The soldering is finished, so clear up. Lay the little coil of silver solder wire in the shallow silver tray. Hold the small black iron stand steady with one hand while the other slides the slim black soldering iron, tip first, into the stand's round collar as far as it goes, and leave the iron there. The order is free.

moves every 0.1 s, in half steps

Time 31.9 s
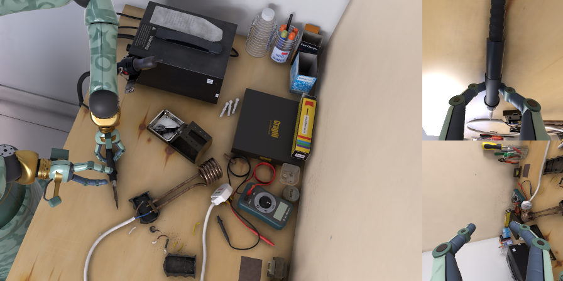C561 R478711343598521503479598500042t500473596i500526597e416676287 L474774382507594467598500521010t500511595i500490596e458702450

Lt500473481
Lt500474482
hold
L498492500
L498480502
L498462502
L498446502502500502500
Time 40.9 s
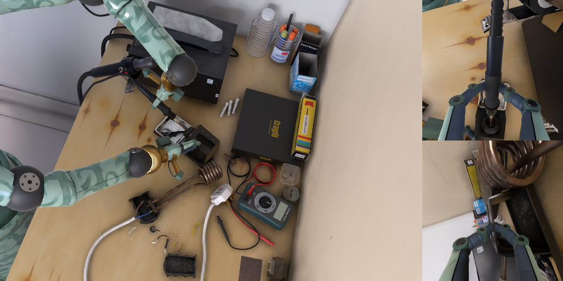C561 R525762390582529549466594501000t500497595i500503597e439725340 L500751412475596514551501586010t500511595i500490596e461690440

L490494500
L492490500502500504500
L496488498504500508500
Lt500474483i500537464
L498498498
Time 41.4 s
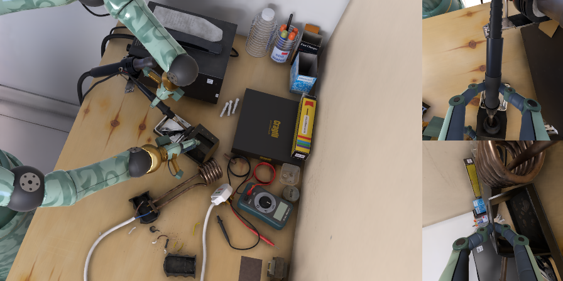C561 R525762391582530550466594501000t500497595i500503596e439725340 L499750412472595515551501586010t500511595i500490596e461690440

L502502500
L504504498500504498500
L506506496498504496500
L506508496498504494500
L504506496498502496500
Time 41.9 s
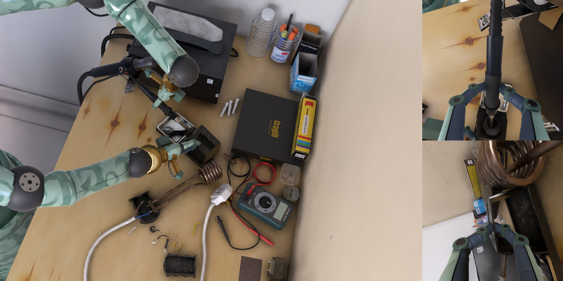C561 R525762390582529549466594501000t500497595i500503597e439725340 L501751412475596515553500585010t500511595i500490596e462691439

hold
hold
hold
L494496498
L490494502
L486492506
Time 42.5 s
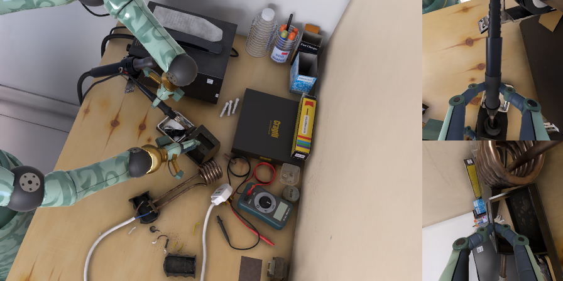C561 R525762390582529550466594501000t500497595i500503596e439725340 L500751412475596515553501585010t500511595i500490596e461690440

L484492506
L488492504
hold
Rt500523482i500465458
L496498498
hold
L496498498498496500500
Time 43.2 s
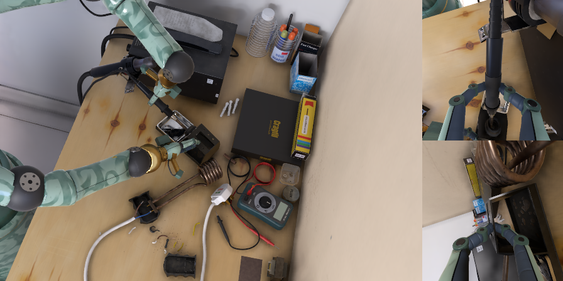C561 R525762391581529550466594501000t500497595i500503596e439725340 L498750413475596515553501585010t500511595i500490596e460689443

L498498498498492498500
L500500496
L502502496498498496500
L502504496498500496500
L502508496498502494500
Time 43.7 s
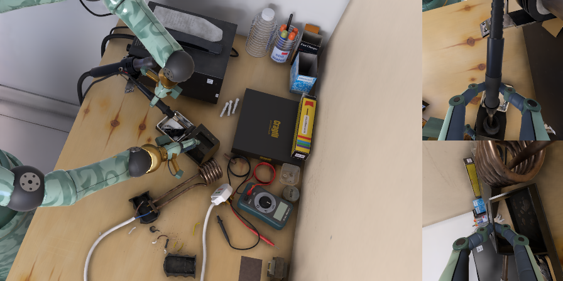C561 R525762391582530550466594501000t500497595i500503596e439725340 L499751413477597512550501587010t500511595i500490596e460690443

L506508496498504494500
L506508500498506494500
L502504500
hold
hold
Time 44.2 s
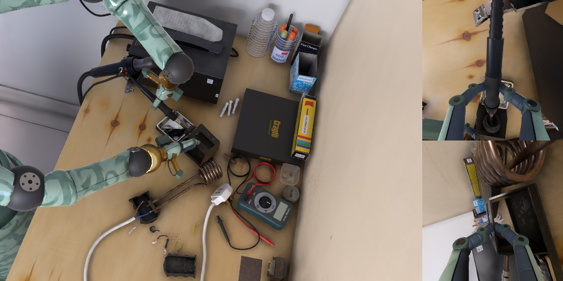C561 R525762391582529550466594501000t500497595i500503596e439725340 L501753412481598511552501585010t500511595i500490596e460691443

L498498498498498498500
L498498496498498496500
L500500498498500496500
L504502500498502496500
L508504500498506496500
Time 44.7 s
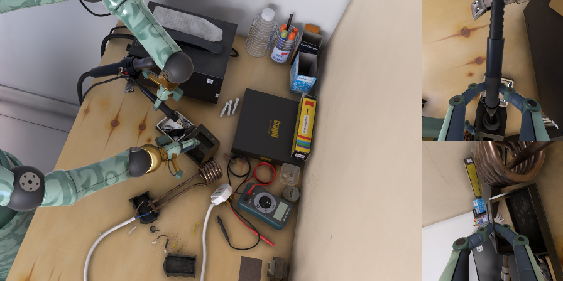C561 R525762391582529550466594501000t500497595i500503596e439725340 L502754412484598509553501585010t500511595i500490596e460691444

L510504498
L510504496500506498500
L508504496500508498500
L510504498500508500500
L512502498500508500500
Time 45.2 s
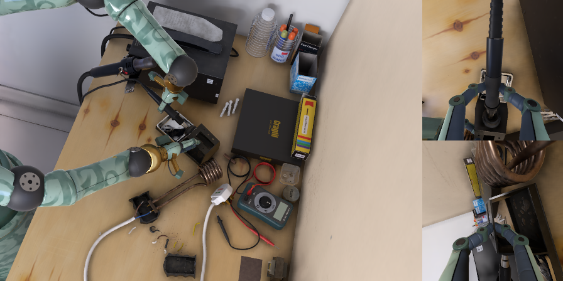C561 R525762391582530550466594501000t500497595i500503596e439725340 L505756412485598509558501582010t500511595i500490596e461693441

L506500496500506500500
hold
Rt500523483i500465457
hold
hold
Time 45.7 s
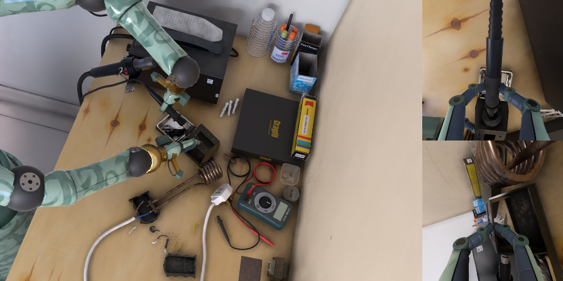C561 R525762391582530550466594501000t500497595i500503596e439725340 L506756411485598510560501580010t500511595i500490596e461694440

hold
hold
hold
hold
L502500500500504500500
L506502498500506500500
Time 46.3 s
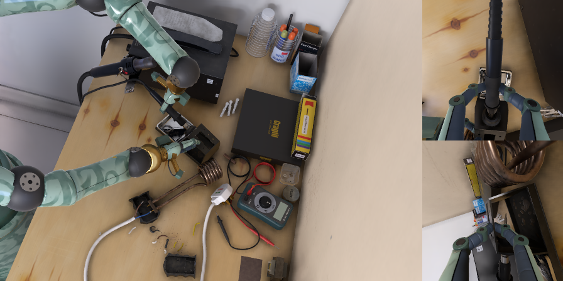C561 R525762391582529550466594501000t500497595i500503596e439725340 L507756411485598510561501579010t500511595i500490596e462694440

L508504496498508496500
L508506496496508494500
L510508494496506494500
L510508492498504496500
L510506492498504498500
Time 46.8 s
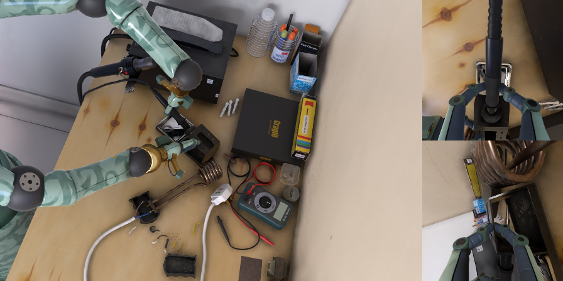C561 R525762391582529550466594501000t500497595i500503596e439725340 L510758410489599508565501576010t500511595i500490596e462696437

L510504490
R492494504
L500502494
hold
hold
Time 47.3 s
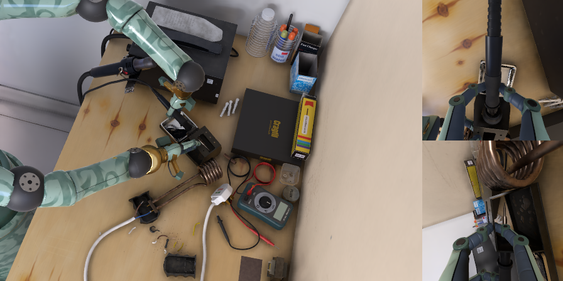C561 R525762390582530549466594501000t500497595i500503596e439725340 L511759410490599508566501575010t500511595i500490596e462697436

hold
hold
L498498500500506500500e502496490
L496494508500510500500
L496492512500512500500
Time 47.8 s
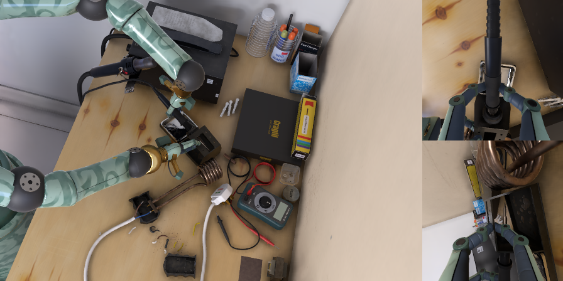C561 R525762390582530549466594501000t500497595i500503596e439725340 L511759411490599508569501573010t500511595i500490596e462695436

L494494512500512500500
L496496508500510500500
L498496504500508500500
hold
hold
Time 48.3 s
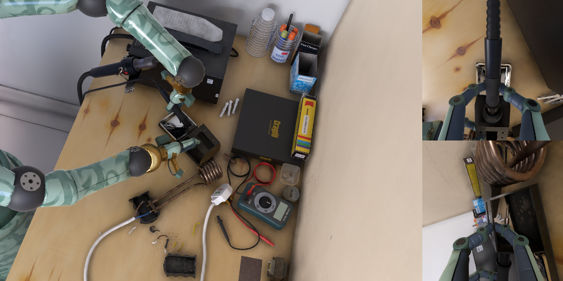C561 R525762391582529550466594501000t500497595i500503596e439724340 L511758413490599509574502567010t500511595i500490596e462695438

L496498500
hold
hold
L494494500
L492492500500498500500
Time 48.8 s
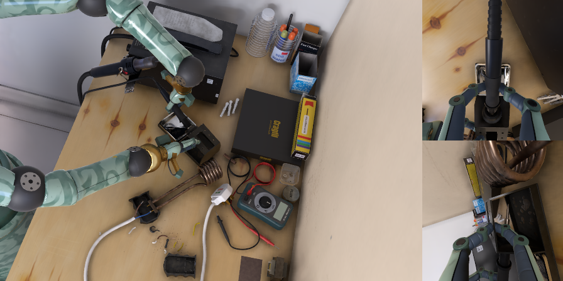C561 R525762391582529550466594501000t500497595i500503596e439724340 L511758413490599509574502567010t500511595i500490596e462695438

L494494498
L498498494
hold
hold
hold
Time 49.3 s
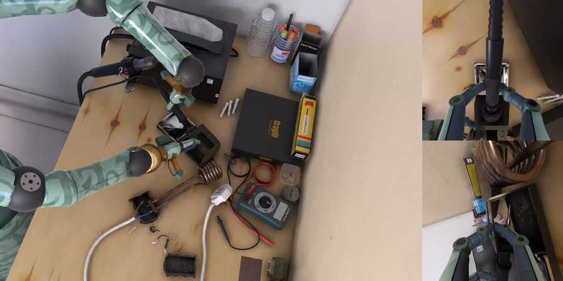C561 R525762391582529550466594501000t500497595i500503596e439724340 L511758412490599508573502568010t500511595i500490596e462695438

hold
hold
hold
L492494498500496500500
L488490498502490500500
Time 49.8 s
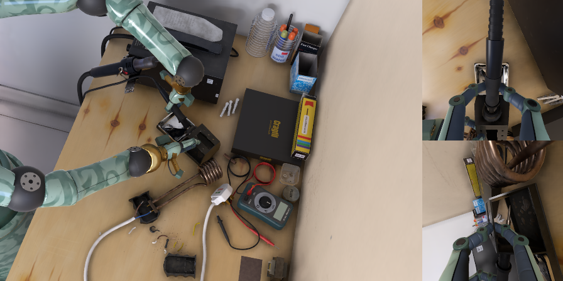C561 R525762391582529550466594501000t500497595i500503596e439724340 L510757412490599508572502569010t500511595i500490596e462695438

L486490500502490500500
L486492502500492500500
L490494500
hold
hold
L498500498
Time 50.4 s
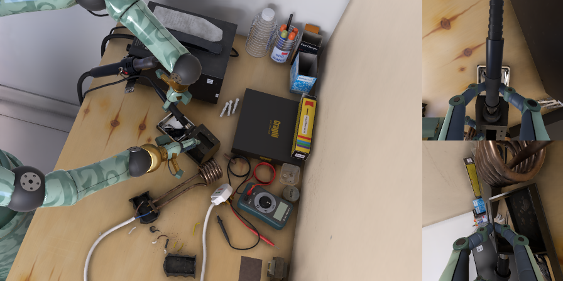C561 R525762391582529550466594501000t500497595i500503596e439724340 L509756412489599508568502573010t500511595i500490596e461693440

L500502496
L502502492
L504502490
L506502490
L504502490
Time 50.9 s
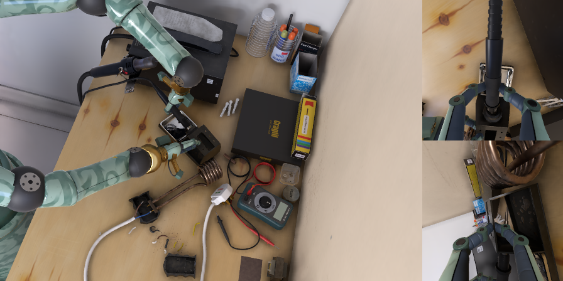C561 R525762391582530550466594501000t500497595i500503596e439724340 L510757411489599508568502573010t500511595i500490596e462695438

L500500494
hold
hold
hold
hold
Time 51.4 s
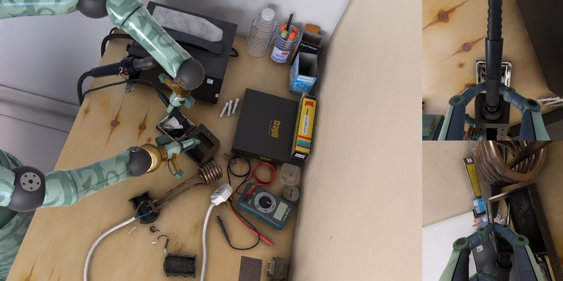C561 R525762391582529550466594501000t500497595i500503596e439724340 L511758411489599508568502573010t500511595i500490596e462695437

hold
hold
hold
L500500496
L504502494
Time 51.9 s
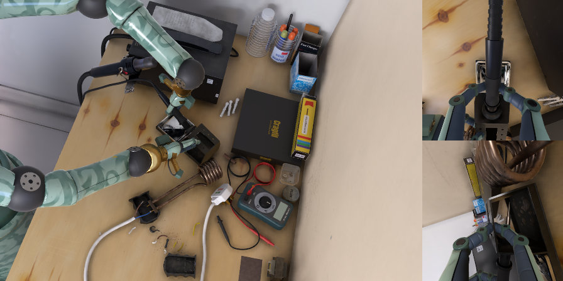C561 R525762391582529550466594501000t500497595i500503596e439724340 L511758410489599508568502573010t500511595i500490596e462695436

L502500494
hold
hold
L496500498498500496500
L494502500494500492500
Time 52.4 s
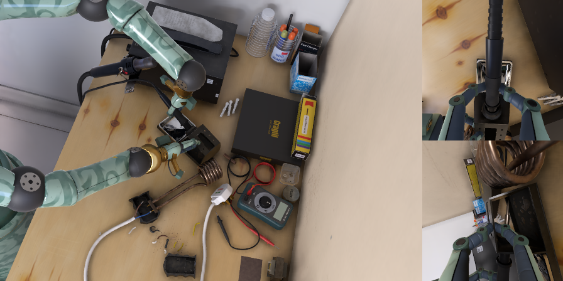C561 R525762391582530550466594501000t500497595i500503596e439724340 L512758410490599508568501573010t500511595i500490596e462696436

L494502500494500492500
L494502498494500494500
L496500498496500496500
L496500498
hold
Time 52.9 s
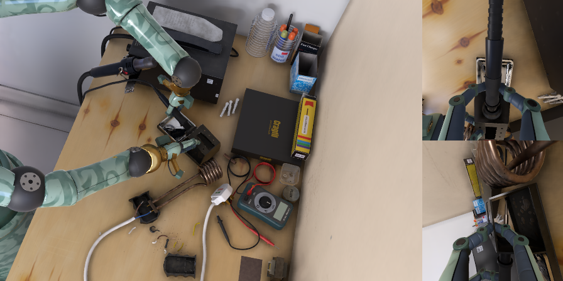C561 R525762391582530550466594501000t500497595i500503596e439724340 L511759410495600503568501573010t500511595i500490596e462695440

hold
Rt500513492i500476482 Lt500485493i500524486
Rt500501500i500499500 Lt500501500i500501500
Rt500498500i500502500 Lt500502500i500498500
Rt500496500i500504500 Lt500504500i500496500
Rt500489500i500510499 Lt500510500i500488500
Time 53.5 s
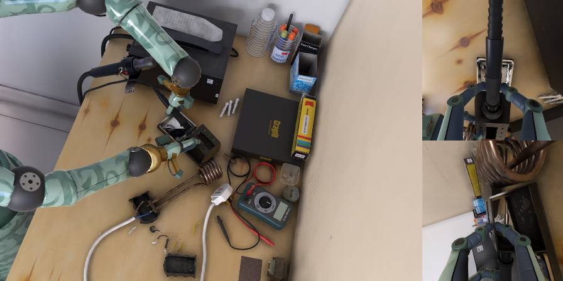C561 R525762391582529550466594501000t500495596i500506597e439724340 L511759410495600503568501573015t500514596i500488596e462695440

Rt500484500i500515499 Lt500514500i500485500
Rt500489501i500511500 Lt500510500i500489500
Lt500504500
hold
hold
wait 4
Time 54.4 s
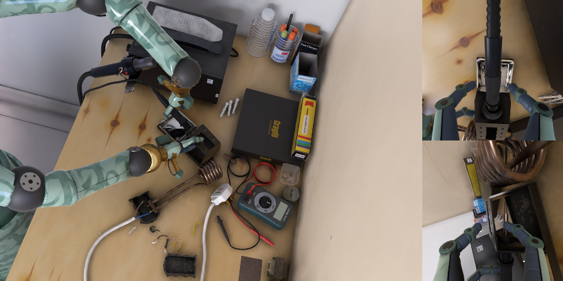C561 R525762391582529550466594501026t500481597i500518597e439724340 L511759410494600503568501573040t500525596i500475596e462696440

R490492496 L498494500
R484488492 L498488498
R472484485 L498476498
R457480477 L498460498
R447474468e506452432 L498446498
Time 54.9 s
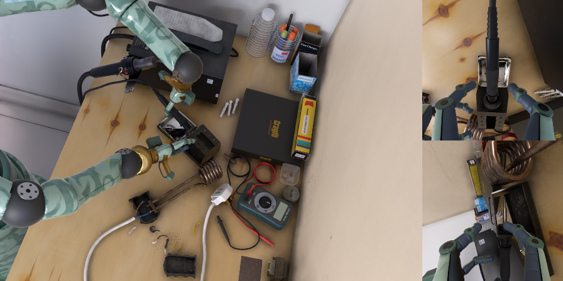C561 R519759387582529550466594501026t500481597i500518597e441718330 L512753410494600503568501573040t500525596i500475596e461693440

R441468464e500450430 L498436496
R445470468e494460440 L498440498
R457476477 L498456498
R474486489 L498474498
R488494496 L498488498
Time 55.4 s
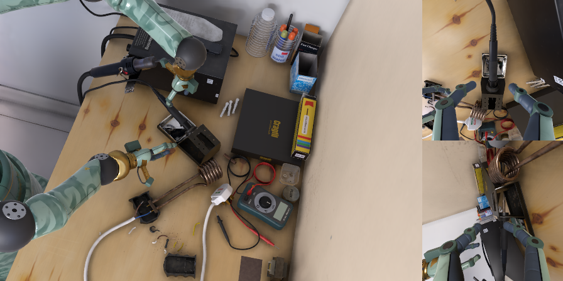C561 R508753381582529550466594501026t500481597i500518597e440708316 L512742409494600503568501573040t500525596i500475596e461687441

hold
L496498500
hold
hold
R498498498
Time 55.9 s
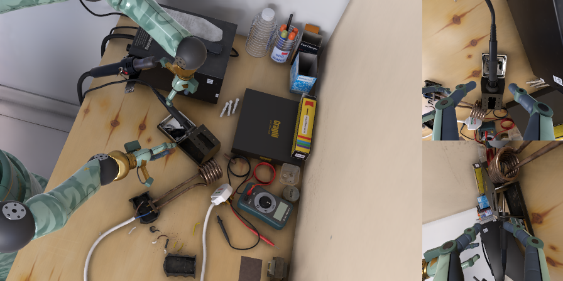C561 R508753381582529550466594501026t500481597i500518597e440708316 L512742410494600503568501573040t500525596i500475596e461687441

hold
hold
hold
hold
hold
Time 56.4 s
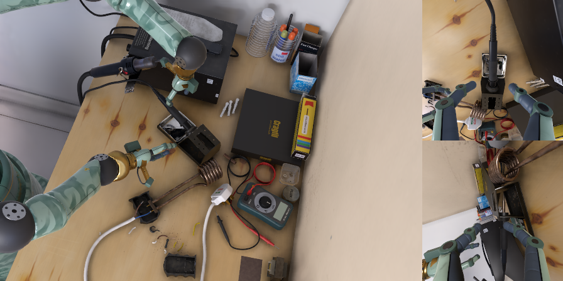C561 R508753381582529550466594501026t500481597i500518597e440708316 L512742410494600503568501573040t500525596i500475596e461687441

done
